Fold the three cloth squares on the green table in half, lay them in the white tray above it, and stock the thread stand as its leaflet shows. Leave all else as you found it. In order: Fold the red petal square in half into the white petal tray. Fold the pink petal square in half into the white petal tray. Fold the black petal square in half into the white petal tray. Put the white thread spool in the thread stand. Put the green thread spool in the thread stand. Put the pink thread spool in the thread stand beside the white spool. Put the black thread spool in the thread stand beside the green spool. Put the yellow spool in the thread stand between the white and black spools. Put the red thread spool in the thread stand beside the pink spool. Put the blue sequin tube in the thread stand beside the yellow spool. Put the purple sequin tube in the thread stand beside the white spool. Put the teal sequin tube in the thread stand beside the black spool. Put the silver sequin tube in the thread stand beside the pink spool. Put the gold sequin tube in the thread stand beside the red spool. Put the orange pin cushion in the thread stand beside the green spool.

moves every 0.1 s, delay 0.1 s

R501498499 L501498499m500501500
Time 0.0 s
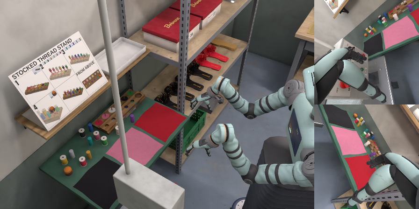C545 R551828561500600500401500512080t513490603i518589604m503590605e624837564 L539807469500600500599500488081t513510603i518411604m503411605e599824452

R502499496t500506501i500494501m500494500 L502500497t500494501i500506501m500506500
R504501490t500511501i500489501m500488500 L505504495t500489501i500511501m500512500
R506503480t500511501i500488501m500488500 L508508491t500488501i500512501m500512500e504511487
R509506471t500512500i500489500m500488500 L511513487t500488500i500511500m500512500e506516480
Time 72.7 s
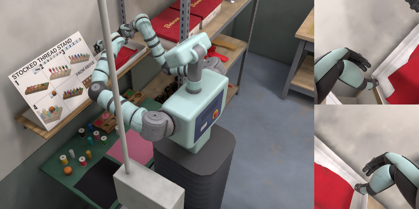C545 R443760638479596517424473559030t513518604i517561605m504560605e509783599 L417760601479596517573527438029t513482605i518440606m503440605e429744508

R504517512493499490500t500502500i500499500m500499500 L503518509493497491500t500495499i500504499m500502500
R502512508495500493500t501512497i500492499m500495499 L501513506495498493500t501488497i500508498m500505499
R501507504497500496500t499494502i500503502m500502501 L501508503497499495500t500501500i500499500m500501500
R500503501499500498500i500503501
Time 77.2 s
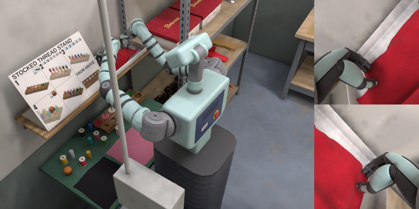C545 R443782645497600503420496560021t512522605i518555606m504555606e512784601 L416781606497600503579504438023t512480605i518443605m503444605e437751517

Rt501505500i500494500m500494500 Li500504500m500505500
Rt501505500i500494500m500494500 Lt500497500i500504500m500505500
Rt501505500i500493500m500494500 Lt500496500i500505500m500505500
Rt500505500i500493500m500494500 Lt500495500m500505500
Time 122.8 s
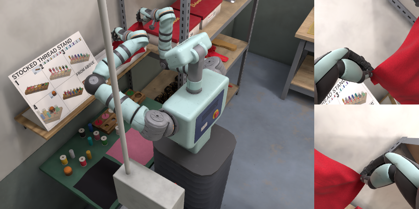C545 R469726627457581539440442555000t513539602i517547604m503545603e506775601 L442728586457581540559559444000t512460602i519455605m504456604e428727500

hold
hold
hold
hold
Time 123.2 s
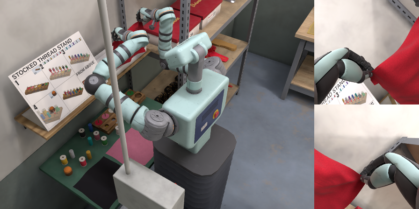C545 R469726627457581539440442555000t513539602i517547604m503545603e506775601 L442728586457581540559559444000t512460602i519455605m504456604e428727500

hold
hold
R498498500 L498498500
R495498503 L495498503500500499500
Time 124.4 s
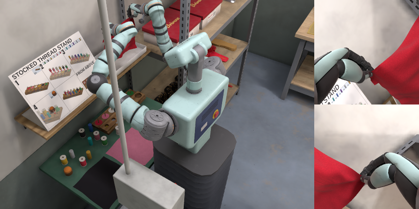C545 R456725637462586535436449557000t513539602i517547604m503545603e510769607 L428727596461586534563551442000t512460602i519455605m504456604e429729504

R482499511498500498500 L483499511499500498500
R482501511498500499500 L483501510498500498500
R481502510498500499500 L483502509498500498500
R482501510499500498500 L483501509499500498500
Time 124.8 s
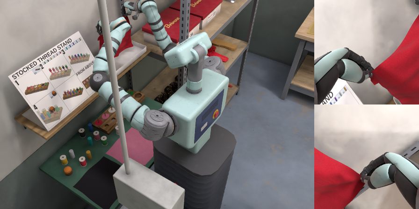C545 R447726643465588531434453559000t513539602i517547604m503545603e510764609 L420728602465588531565547441000t512460602i519455605m504456604e432729507

R482501510499500498500 L484501509499500498500
R482501510498500498500 L484502509498500498500
R483502510498500498500i499486494 L485502509498500498500
R485502509499499499500 L486501508499500498500
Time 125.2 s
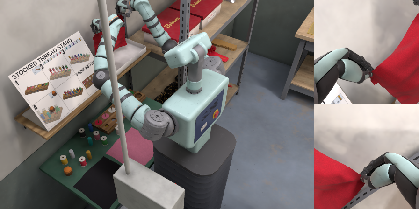C545 R439728648469591528433458561000t513539602i517547604m503545603e510758609 L413730607468590528567543439000t512460602i519455605m504456605e435729511

R489500506499499499500 L490501505
R493499502 L494500502500500499500
R497498499
hold
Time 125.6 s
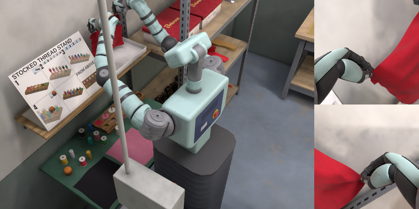C545 R435729651470592527431460561000t512539602i516546604m503545603e509753609 L409731610470591527568540439000t512460602i519455605m504456605e438729514

hold
hold
hold
hold
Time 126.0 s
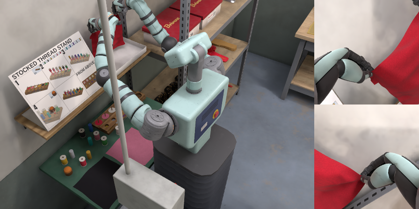C545 R435728651470591527432459561000t512539602i516546604m503545603e509753609 L409730609470591527568541439000t512460602i519455605m504456605e438729514

hold
hold
hold
hold
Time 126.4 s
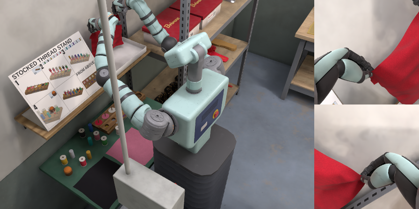C545 R435729651470591527432460561000t512539602i516546604m503545603e509753609 L409731609470591527568541439000t512460602i519455605m504456605e438729514

hold
hold
hold
hold
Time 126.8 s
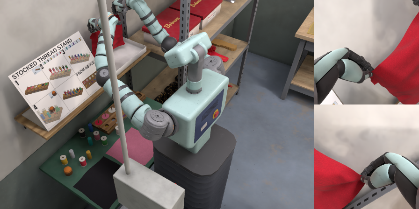C545 R435729651470591527432460561000t512539602i516546604m503545603e509753609 L409731609470591527568541439000t512460602i519455605m504456605e438729514

hold
hold
hold
hold
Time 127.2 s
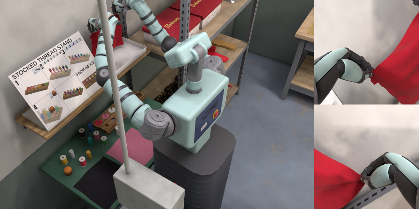C545 R435729651470591527432460561000t512539602i516546604m503545603e509753609 L409731609470591527568541439000t512460602i519455605m504456605e438729514

hold
hold
R501501498 L500500498
R501503498 L500503498
R500506498 L500506498
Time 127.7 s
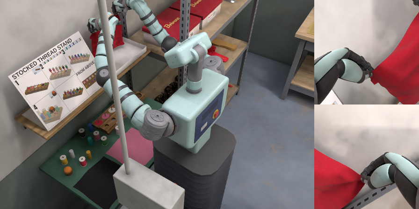C545 R435729651470591527432460561000t512539602i516546604m503545603e509754609 L409731609470591527568541439000t512460602i519455605m504456605e438729514

R501509497 L501508498
R504510496 L503509497499500500500
R506509494499500499500 L506509495
R509507493 L509507493499500499500
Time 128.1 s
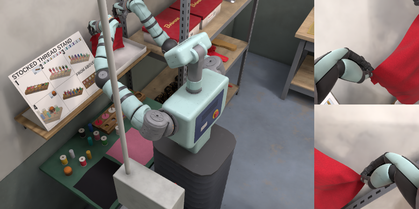C545 R435733651470591527432459561000t512539602i516546604m503545603e510758609 L409735609470591527568540439000t512460602i519455605m504456605e436731513

R511505492499500499500 L510505491499500498500
R511505491499500498500e503509501 L511505491
R511506491499500498500e503509501 L512506491499500499500
R511507492e503510501 L511507492
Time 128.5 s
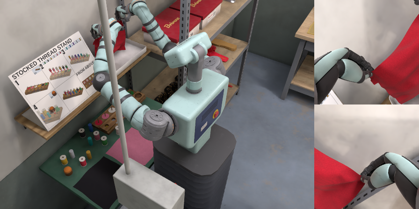C545 R439737648471592525431462561000t512539602i516546605m503545603e510763609 L413738607471592526568539438000t512460602i519455605m504456605e434734511

R510507492499500499500 L510507493499500499500
R510508493 L510508492499500498500e496502496
R510507493499500499500 L510508492
R509508492499500498500 L509508492499500499500
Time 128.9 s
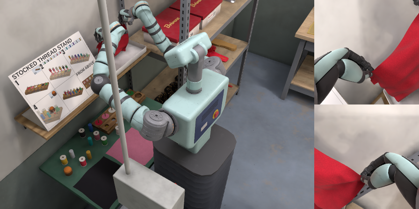C545 R443741645472593525431463562000t512539602i516546605m503545603e512769609 L417742604473593525569537438000t512460602i519455605m504456605e431736509

R509508492 L509508493499500499500
R509508493499500499500 L509508493499500499500
R509507494 L509507493499500499500
R507505495 L506505495
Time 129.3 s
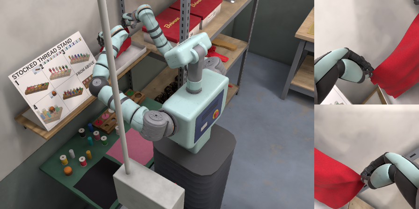C545 R447745642474594523430465562000t512539602i516546605m503545603e513774608 L421746601474594524569535437000t512460602i519455605m504456605e430738507

R504502496 L504503497
R502500498499500499500
R501499498 L501499498
hold
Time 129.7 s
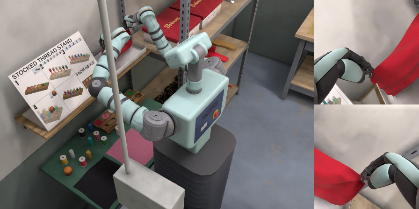C545 R449747641475594522430466563000t512539602i516546605m503545603e513776607 L423748600474594523570535437000t512460602i519455605m504456605e429739507

hold
hold
R502500498 L502500497
R504502497 L504502496
R506505495 L506505495
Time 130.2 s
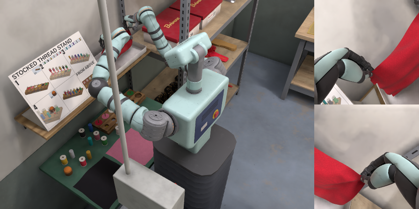C545 R449747641475594522430467563000t512539602i516546605m503545603e513776607 L423749600474594523570534437000t512460602i519455605m504456605e429739507

R508508493 L507507494
R509509493 L508509494
R509510493 L508510494
R509511493 L508510493
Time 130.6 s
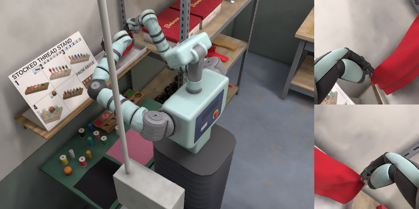C545 R452751639475594522430466562000t512539602i516546605m503545603e515781606 L426752598474594523569535437000t512460602i519455605m504456605e428741506

R509510493 L508509493
R509510494 L508510493499500499500
R508511494 L508511494
R508512494500500499500 L508511495
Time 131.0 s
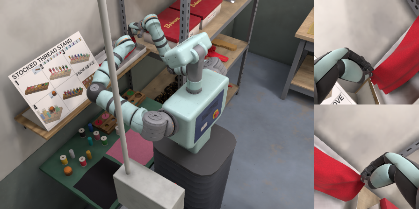C545 R456757637475594522430466563000t512539602i516546605m503545603e517787604 L429757596475594523570534437000t512460602i519455605m504456605e427743504

R507512494499500498500 L507511495499500499500
R504512496498500498500 L504512496498500498500
R501512498498500497500 L501513498498500497500
R498512500497500496500 L498512500497500496500
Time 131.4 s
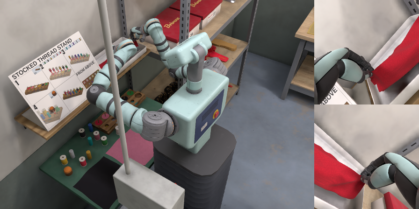C545 R458763635476595521429468563000t512539602i516546605m503545603e519792602 L431763594476595521570532436000t512460602i519455605m504456605e426746504

R495512502496500495500 L495512502496500495500
R493511504495500494500 L493511504495500494500
R492509505495500494500 L492510505495500494500
R491508505495500494500 L491508505495500494500
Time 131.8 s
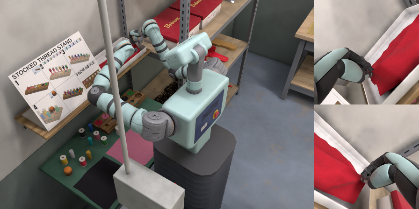C545 R456769637485598514427479565000t512539602i516547605m503545603e517792602 L429770596484598514572521434000t512460602i519455605m504456605e427749506

R491507504495500495500 L491507504495500494500
R494504503496500496500 L494505503496500496500
R496501502498500497500 L496502501498500498500
R499500500
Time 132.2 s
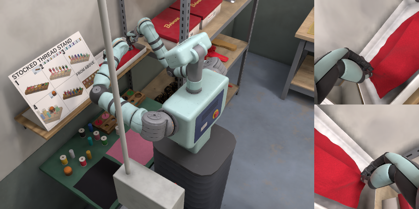C545 R453773639491599507426489566000t512539602i516547605m503545603e516789602 L426773598491599507574512433000t512460602i519455605m504456605e429749508

hold
hold
L501499499
hold
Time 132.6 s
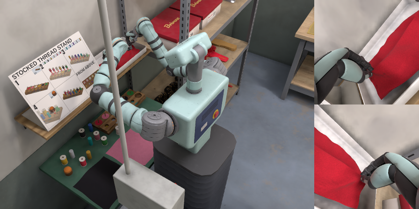C545 R452773639493599507426490566000t512539602i516547605m503545603e515788602 L425774598492599507574511433000t512460602i519455605m504456605e429749508

R500498499 L500498499
R499498499501500501500 L499498499502500501500
R497498500501500502500 L497497500504500504500
R496498501502500502500 L495496501505500507500
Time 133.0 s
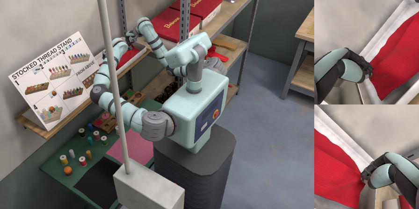C545 R452773640492599508426489566000t512539602i516547605m503545603e515788602 L425774598490599509574513434000t512460602i519455605m504456605e429750508

R494498502503500503500 L494495501507500508500
R493498503503500504500 L493495502508500509500
R494498503503500504500 L493496503509500510500
R494499503503500504500 L493498503508500510500
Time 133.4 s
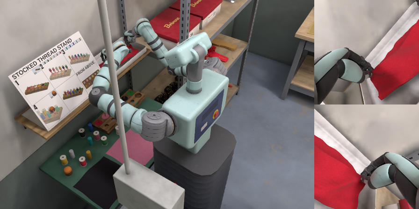C545 R448773642486598512427482565000t512539602i516547605m503545603e518788604 L421772601476595521570532436000t512460602i519455605m504456605e427752505

R494500502503500503500 L492499502507500509500
R494501502503500503500 L493500502507500508500
R495502502503500503500 L493502503507500507500
R495502501502500503500 L493503503507500507500
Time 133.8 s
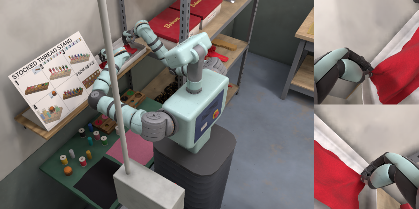C545 R446774643483597516427476565000t512539602i516547605m503545603e519789605 L418772603466589530566545440000t512460602i519455605m504456605e426754504

R495502501502500503500 L494503502506500507500e499504498
R497503501502500503500 L496503501505500505500
R499503500 L498503500503500503500
R500503498 L501505499
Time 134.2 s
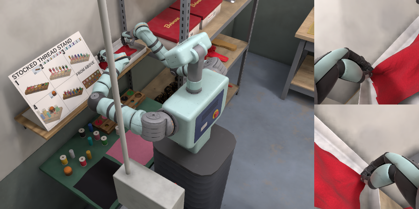C545 R443776645479596519429472564000t512539602i516546605m503545603e521790605 L415774604459583537562555444000t512460602i519455605m504456604e426756503

R501503498 L502505498
R502504498 L503504497
R502504498 L503504496
R502503497500500499500 L503504497499500499500
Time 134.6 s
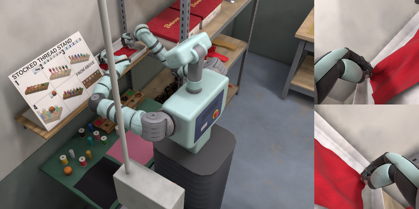C545 R444778644479596519429472564000t512539602i516546605m503545603e522792605 L415777604458583537561556444000t512460602i519455605m504456604e426758503

R502502497 L502504497
R502501498 L502502497
R501500498499500500500 L502500498
hold
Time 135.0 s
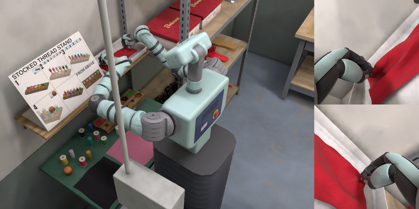C545 R444779644480596519428472564000t512539602i516547605m503545603e522793605 L416779603459584536562555444000t512460602i519455605m504456604e426760502

hold
R501498499
Rt503514493i501487494 Lt503484492i498513494m500505497
R501496499t502504498i501495497m500502500 L500497498t502495497i498504497m500499499
Rt500490502i501506500m500509502 L500496498t501511501i498493500m499490500
R501497498t499482503i500511501m500512502 L501496499t500518502i498488501m500487501
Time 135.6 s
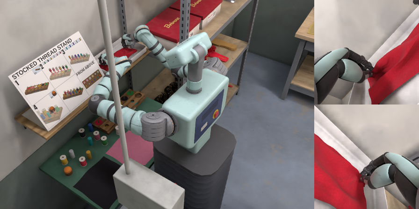C545 R444779644480596518428473564000t513539602i518547605m503546603e522793605 L416779603459584536562555444000t513460602i521455605m504455604e426760502

R501497498t500486503i500505501m500505502 L501497499500500499500t501512503i498495501m500496501
R501496498t500488502i500507501m500506501 L502497498499500499500t500511502i499494501m500495501
R501494498t500488500i500510500m500509500 L502495498499500499500t500510500i499491500m500492500
R502491497500500499500t500489500i500511500m500511500 L502492498498500497500t500512500i500488500m500488500
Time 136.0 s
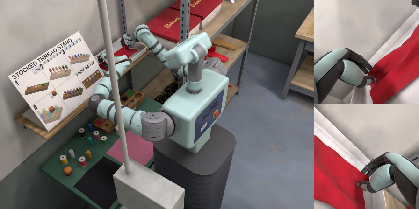C545 R444778644480596518428473564018t513524605i518555605m503555606e522792605 L416778603460584536562554443016t512475605i518447605m504446605e426759503

R503489497 L503490497497500496500
R503488497499500499500 L503489496497500497500
R503487497499500499500 L503487496497500496500
R504486496499500499500 L504487496496500496500
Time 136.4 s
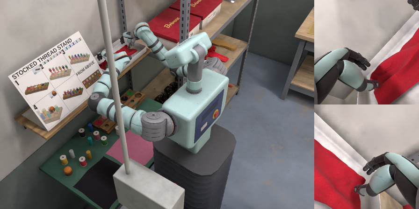C545 R445775643481597517428474564039t512513605i518565605m503566606e520790605 L417775603464587533565549441038t512486605i518435606m504435605e426757503

R506485495499500498500 L506486495496500495500e501487503
R508483493 L509483494496500495500
R509482491499500499500 L510481493495500495500
R510481490e494491500 L510480492495500494500
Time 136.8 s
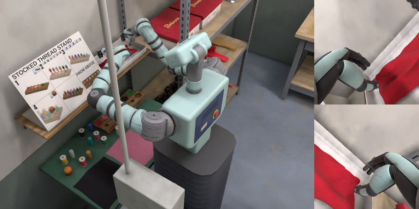C545 R447769642483597516427477565040t512513605i518566605m503566606e517787604 L420769601470592527568540439039t512486605i518435606m504434605e426751504

R510480491499500499500 L510481491495500494500
R510481491 L510481492495500494500
R508484491500500499500 L508483493495500495500
R506488494 L506488495497500497500
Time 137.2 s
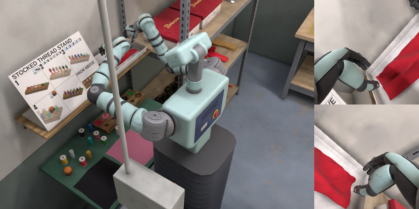C545 R451761638484598514427478565040t512513605i518566605m503566606e514784603 L424761598478596520571529436039t512486605i518435606m504434605e427745505

R504492496500500499500 L504492496498500498500
hold
R501498498
hold
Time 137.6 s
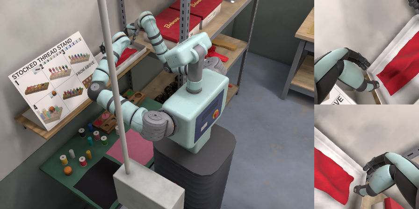C545 R453758636485598514427479565040t512513605i518566605m503566606e512783602 L426758596482597516572524435039t512486605i518435606m504434605e428743506

hold
R500501499499500499500 L500501499499500499500
R500504500498500498500 L499505500498499498500
R500509502497499497500 L497511502497499496500
R499514503496498495500 L495515503496499494500
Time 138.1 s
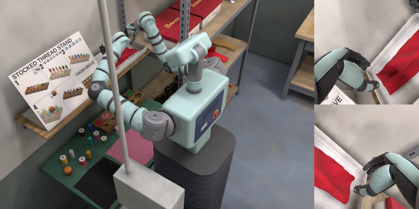C545 R453759637486598512427481565040t512513605i518566605m503566606e511782602 L426759596483598514572522435039t512486605i518435606m504434605e428743506

R498516504496498494500 L494518504495499494500
R498517504496498494500 L493519504495499494500
R499517504495498495500 L494518504495499493500
R500516503495499495500 L495517503495499494500
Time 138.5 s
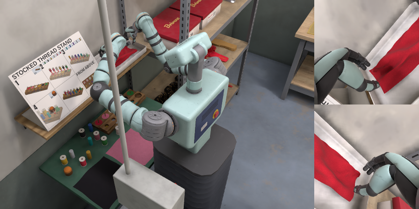C545 R452767639494600506424492564040t512513605i518566605m503566606e512783602 L423768599492599506575510435039t512486605i518435606m504434605e430746509

R500514501497499496500 L496515502496499496500
R500511500498499498500 L498512500498499497500
R501508499 L500508499
R501507498 L500506498
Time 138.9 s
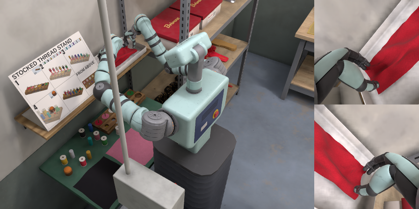C545 R452774640500600500422500563040t512513605i518566605m503566606e513784602 L421775600499600500576501435039t512486605i518435606m504434605e432748512

R501506498 L500505498500500500500
R501506498 L500505498
R501507498 L501506499
R502507498 L501506499
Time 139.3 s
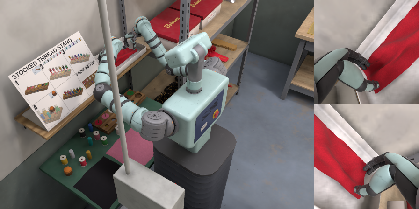C545 R452778640500600500422500563040t512513605i518566605m503566606e514787602 L421778600500600500576500436039t512486605i518435606m504434605e432750512

R502506498 L501505498
R501505498 L501504498
R501503498 L501502498
R501501498 L501501498
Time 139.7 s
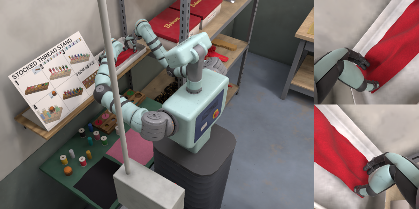C545 R452781640500600500422500563040t512513605i518566605m503566606e516789602 L421781600500600500576500436039t512486605i518435606m504434605e432752511

R501500499500500499500
hold
R500500499 L500500499
Ri500499500m500499500
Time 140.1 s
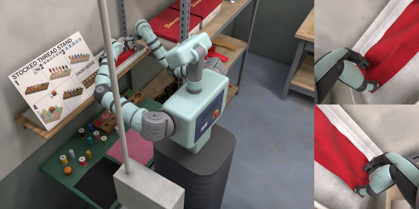C545 R452782640500600500422500563040t512513605i518566605m503566606e516789602 L421782600500600500576500436039t512486605i518434605m504434605e432752511

hold
R501498499m500500499 L500498499
R501496499 L500496499
R500492499 L501492499
R500488498 L501488498
R501485497m500500501 L501485497
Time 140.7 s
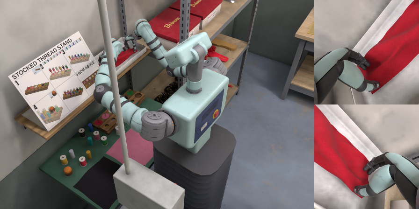C545 R452780640501600500422501563040t512513605i518565605m503566605e515788602 L421780600500600500576500435039t512486605i518435605m504434605e432752512

R502484497501500501500t500497500i500503500m500503501 L502485497t500502500i500498500m500499500
R503485496t500493500i500507500m500507501 L504485496501500501500t500508500i500493500m500493500
R505484494502501502500i500507500m500506500 L507484494502500503500
R507482491504501504500 L511483491503501504500
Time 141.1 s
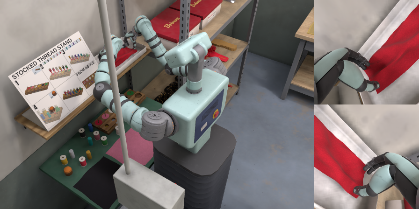C545 R452775640500600500422500563045t512510605i518568605m503569606e513786602 L422775600499600500576501435044t512489605i518432606m504432605e432749512

R509482489504501505500 L513482489504502505500
R510482489504502506500 L514482488505501505500
R510481489505502506500 L515482488505501505500
R510482489505502505500e500502500 L515483489504501505500
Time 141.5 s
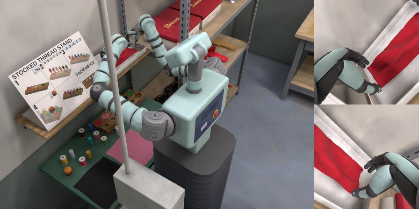C545 R455768636492599506424490564054t512506605i518572605m503572605e512787600 L426767596492599507575511435054t512494605i518428605m504427605e429746508

R509484490504502504500e503501504 L513484490503501505500
R507488493503501503500e505500506 L510488493503501504500
R504492495502501502500e505499505 L507492495
R502496497e503499503 L503496497
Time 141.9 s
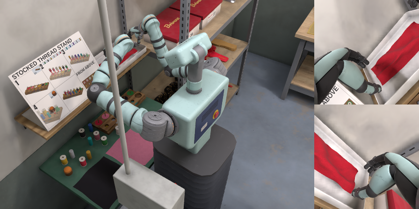C545 R459761633486598513427480565054t512506605i518572605m503572605e513787600 L432761592485598513573520434054t512494605i518428605m504427605e427744505

L501498498500500500500
hold
hold
R500499499499499500500t500503500i500497500m500497500 L499499500t500498500i500502500m500503500
